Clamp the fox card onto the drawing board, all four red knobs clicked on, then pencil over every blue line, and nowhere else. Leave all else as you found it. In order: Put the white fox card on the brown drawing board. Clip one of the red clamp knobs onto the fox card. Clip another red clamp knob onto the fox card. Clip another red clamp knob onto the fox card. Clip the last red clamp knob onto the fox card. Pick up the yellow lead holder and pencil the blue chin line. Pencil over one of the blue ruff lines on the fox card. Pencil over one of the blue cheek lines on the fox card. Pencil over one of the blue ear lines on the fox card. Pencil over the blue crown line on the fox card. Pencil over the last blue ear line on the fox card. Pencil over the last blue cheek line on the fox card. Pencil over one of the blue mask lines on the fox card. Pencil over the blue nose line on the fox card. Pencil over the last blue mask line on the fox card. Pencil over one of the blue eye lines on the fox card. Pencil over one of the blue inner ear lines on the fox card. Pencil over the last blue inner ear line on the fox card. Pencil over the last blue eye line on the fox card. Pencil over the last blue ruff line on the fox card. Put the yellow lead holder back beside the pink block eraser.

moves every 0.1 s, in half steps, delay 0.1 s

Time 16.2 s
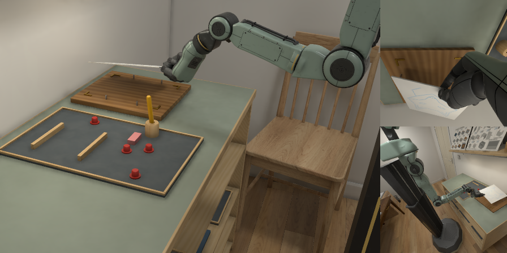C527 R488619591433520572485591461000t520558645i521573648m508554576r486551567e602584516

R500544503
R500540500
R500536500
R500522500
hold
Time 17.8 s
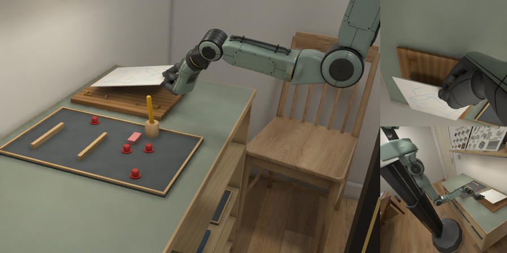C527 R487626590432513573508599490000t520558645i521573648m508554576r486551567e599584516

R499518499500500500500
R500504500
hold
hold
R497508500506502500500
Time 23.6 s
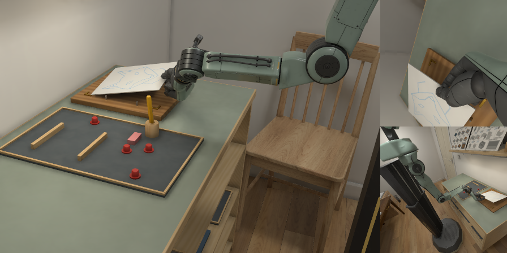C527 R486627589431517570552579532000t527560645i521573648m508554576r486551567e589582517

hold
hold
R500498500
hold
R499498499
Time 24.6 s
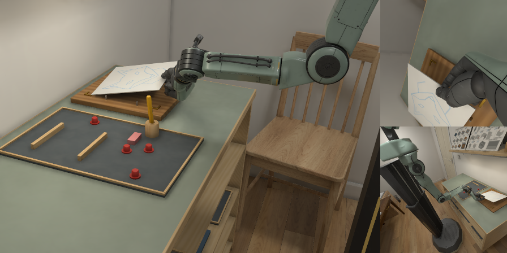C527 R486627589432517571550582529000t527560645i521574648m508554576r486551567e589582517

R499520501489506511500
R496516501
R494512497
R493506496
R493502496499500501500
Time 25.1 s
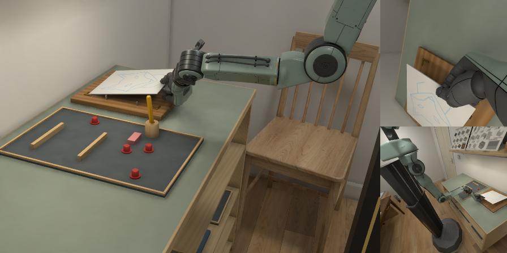C527 R484631589433517572546586523000t527560645i521574648m508554576r486551567e588582517

R494502497496500501500
R497504500496500501500
R499504504494500503500
R499502507
R496500507497500500500
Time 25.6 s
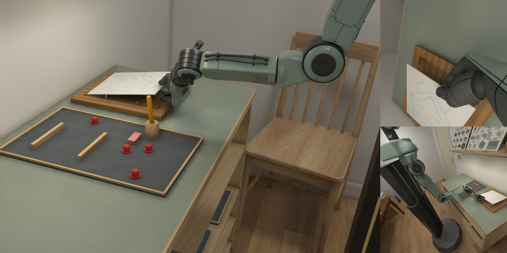C527 R483632589432519571545587519000t527560645i521574648m508554576r486551567e587582518

R496500504
hold
hold
R501486499
R506476500501500499500
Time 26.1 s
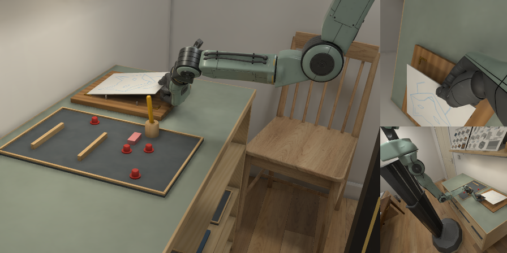C527 R483631590433520571545587519000t527560645i521574648m508554576r486551567e587582518

R513476499503500497500
R517480497503500497500
R514488497
Rt487529482i507464482
hold
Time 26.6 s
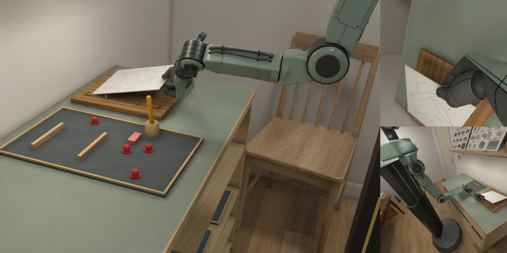C527 R486627589433520571547586520000t526560645i521574648m508554576r486551567e590582517

hold
hold
R501518499500502508500
R501534499499502516500
R500528500496502513500
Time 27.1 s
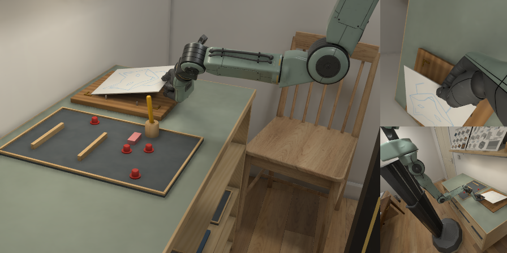C527 R486631589433517572542589519000t525560645i521574648m508554576r486551567e590582517

R494512503493500507500
R492504503493500504500
R493504501492500503500
R494504503
R497502503497500500500
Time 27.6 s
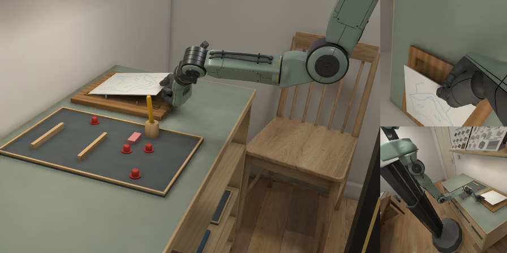C527 R484633590432518571538592513000t525560645i521574648m508554576r486551567e589582518

hold
hold
R501500499500498500500
R501500499500496500500
hold
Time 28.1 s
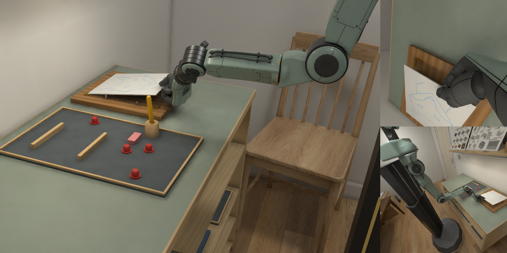C527 R484633590431519570538592513000t525560645i521574648m508554576r486551567e590582518

R500498500501498501500
R499500501
R499500501
hold
hold
R500496500
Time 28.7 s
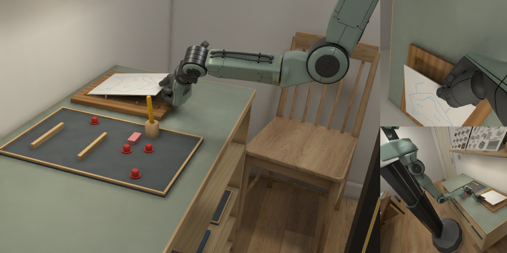C527 R484633590431518570538592513000t525559645i521574648m508554576r486551567e590582518

R501492499500498500500
hold
R501500499500498500500
R500504500500498500500
R500506500
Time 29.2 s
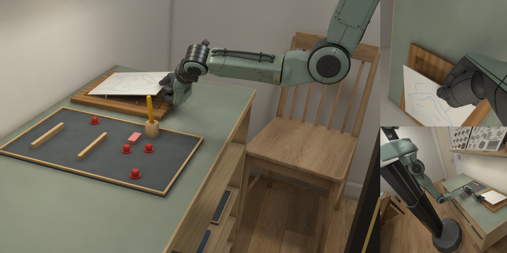C527 R484633590429519568537592514000t524559645i521574648m508554576r486551567e591582518

R499504501
R499502501
hold
hold
hold
Rt494515492i504481493
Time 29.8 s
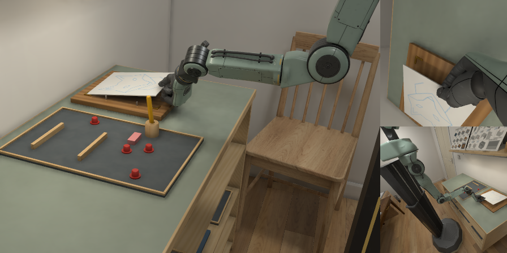C527 R484633590429519568537592514000t524559645i521574648m508554576r486551567e591582518

Rt501500500i500499500
R500500500t500499500i500501500
hold
Rt499500500
R500500500500502500500t499499500i500500499
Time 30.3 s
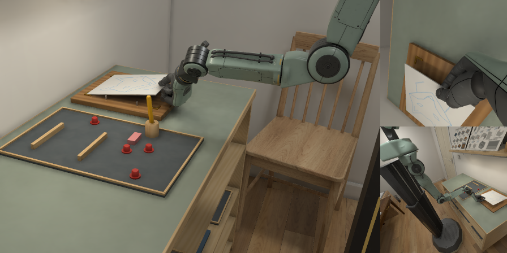C527 R484633590429519568537592514000t525557646i521577649m508554576r486551567e591582518

hold
Rt499500499
R499498501i500499500
hold
R499500501i500498500
R499500501t495490503i499504501m500499514r500497512
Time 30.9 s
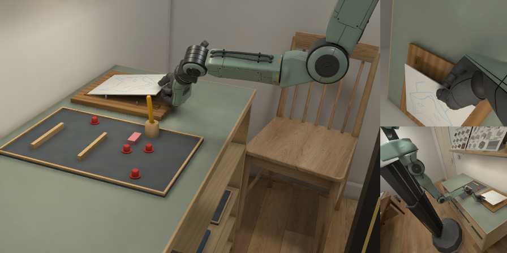C527 R484633590430519569538592513000t524557645i521577648m508554576r486551567e590582518

Rt496496501i500499500m500498512r500497511
R499500501t497498501i500498500m500500504r500499504
Rt499487501i501494501m500500503r500500503
Rt499486502i501494502r500500503
Rm500500503
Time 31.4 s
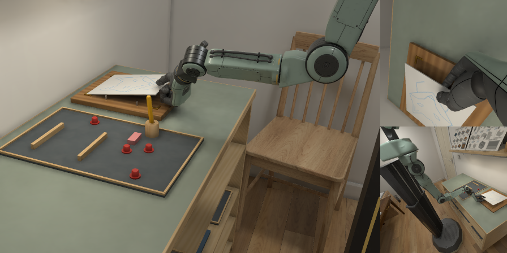C527 R483633590430519569538592513000t520546648i521576650m508552587r487548577e590582518

Ri500496500m500501502
hold
hold
hold
R497496500490502496500i500500499
R494494503479506490500t500496500i499505499
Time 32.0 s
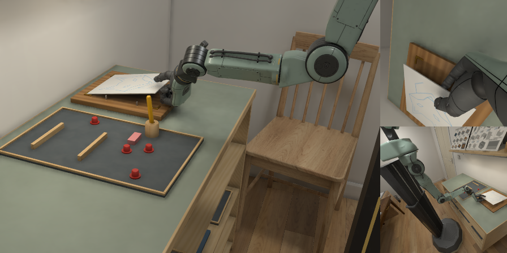C527 R484634590430520569538592512005t519538649i521572651m508553590r487549580e589582518

R492494506476506487500t500492500i499510499
R493496504475506486500t500490500i498514499
R493496504475506486500t500490500i498515499
R493496507476506487500i498512499
R493498507476508487500i499507500
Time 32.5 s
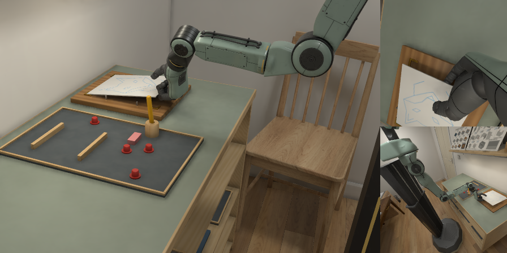C527 R482633591438543565549587489025t519527649i519590649m508553590r487549580e578579524

R493498507476508487500
R494502508476506487500i500499501
R496504507473506487500i500496501
R497504508473506487500i500495500
R496504507476506487500i501495500
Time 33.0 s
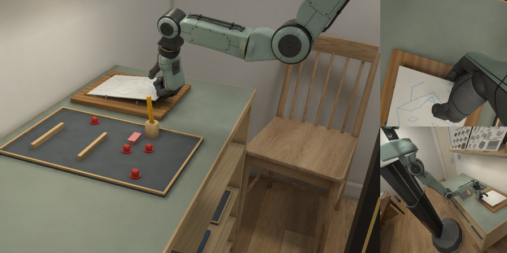C527 R481635593448565556557575466029t519524649i519593650m508553590r487549580e566573532

R497506508476508487500i501495500
R496506507476508487500i501496500
R496506507476506487500i500496500
R496506507473506487500
R497508508475506489500
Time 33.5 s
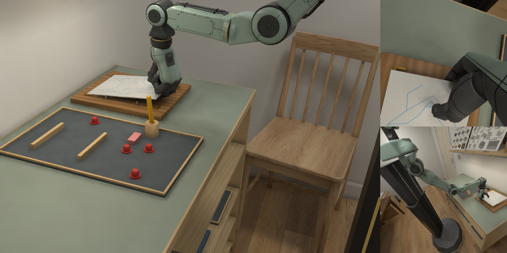C527 R480637594460582542562558447027t519524649i520588650m508553590r487549580e554562543

R499508507477506489500i500498500
R506504503486504491500
R514498497
R520498492i500499500
R520498492i500500499
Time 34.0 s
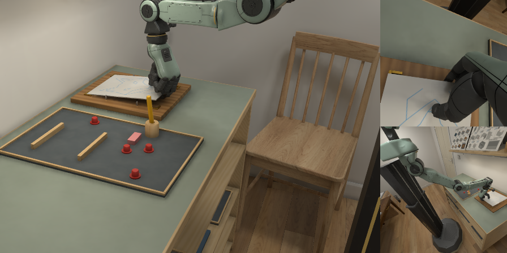C527 R482639594468589532564546438026t519525649i520587650m508553590r487549580e551557548

R518500493i500501500
R517502494
R511502497
hold
hold
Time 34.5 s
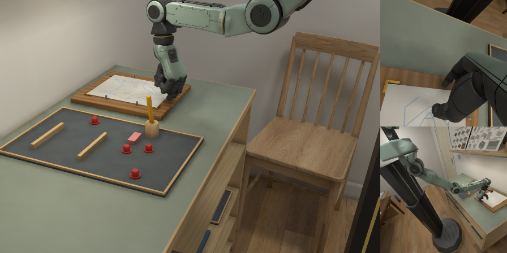C527 R487639593467589532564546438027t519525649i520588650m508553590r487549580e554561546

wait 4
R500502500
hold
hold
R501466493501506501500t500502500i500499500
R500436480503514503500t500505500i500495500
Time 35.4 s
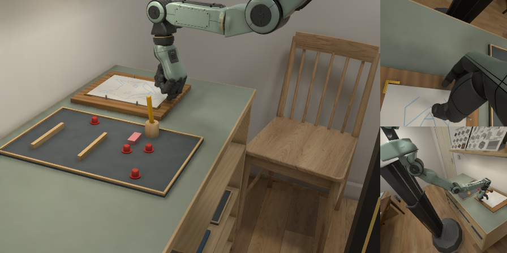C527 R487638593468589532563546438026t519525649i520588650m508553590r487549580e555562545

R483440458508530506500t500505500
R468460436514546509500t500501500i500498500
R459470425514556511500t501510498i502490498m500500498r500500499
R461474418510558516500t500501500i500498500m499500500r500499500
R465472414507556518500t500506499i500494499m499500500r500500499
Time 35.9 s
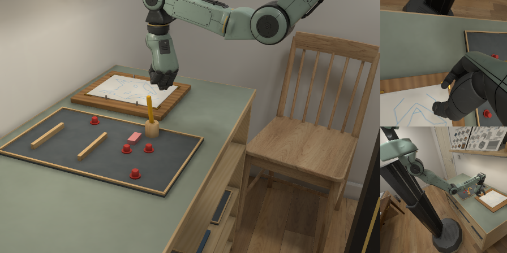C527 R480625579477582552532557424014t520533648i521579649m508553589r487549579e557567534

R472472409504556518500t499497501i499503501r500500501
R475472407500556520500
R476472402496556521500
R479470400490554521500
R485472397487554521500i500501500
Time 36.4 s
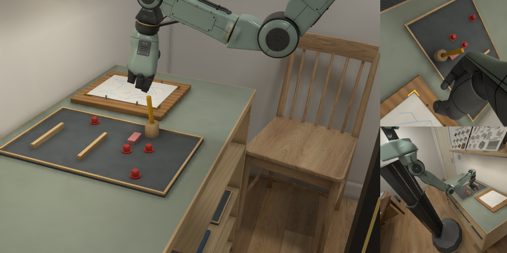C527 R473616553493579561478558422017t519531649i520581650m508553589r487548580e560571523

R489470392484554521500
R492468393482552521500
R493466391477550523500
R497466390473550521500
R502464391470548518500
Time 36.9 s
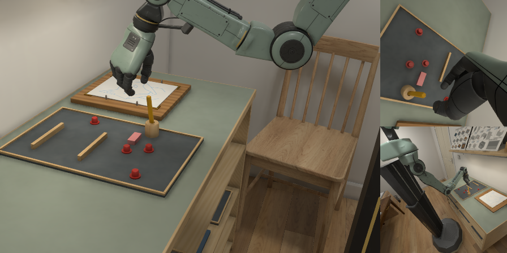C527 R470608522504588547432537436017t519531649i520581650m508553589r487548580e566575513

R506462393469546517500
R509460393465544515500
R512462395462544515500
R513484402462540513500
R516512414465534510500
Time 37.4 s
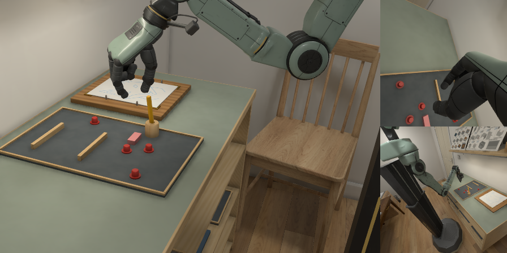C527 R472598491502599515406507465017t519531649i520581650m508553589r487548580e575578507

R511540446477522506500
R506556480490508501500
R501542499
hold
hold
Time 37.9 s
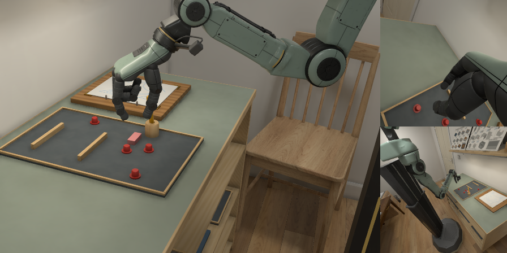C527 R474608481500600500403501478017t519531649i520581650m508553589r487548580e582580507

R501500499
hold
R500508500e501508501
R499522501e501522501
R501536501e501536501
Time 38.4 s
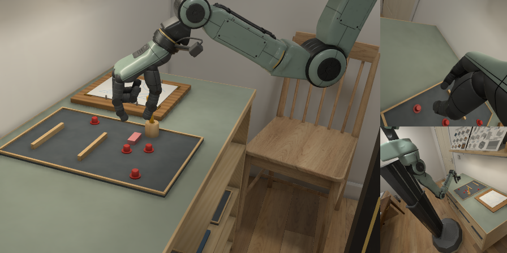C527 R474609481500600500403500477017t519531649i520581650m508553589r487548580e582582507

R500544500e503542500
R500550500e504542501
R500546500e503540500
R500540500e501540501
R500536500e500540500
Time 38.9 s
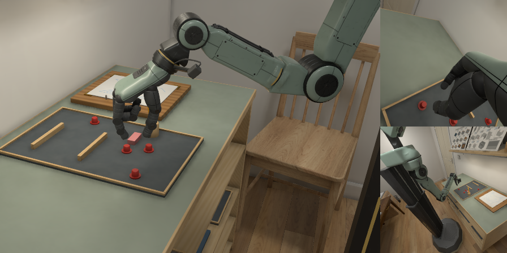C527 R474622481500600500403500477017t519531649i520581650m508553589r487548580e582594507

R500538500e500540500
R500538500e500540500
R500540500e500540500
R500538500e500540500
R500536500e500540500
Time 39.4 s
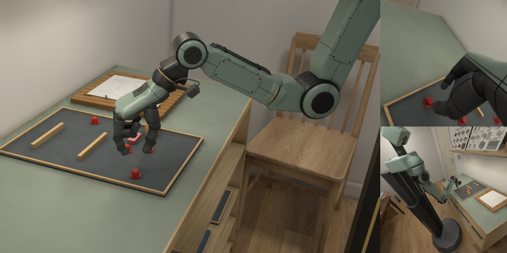C527 R474633481500600500403500477017t519531649i520581650m508553589r487548580e582605507

R500528500e497540500
R500516500e497526500
R500504500
hold
hold
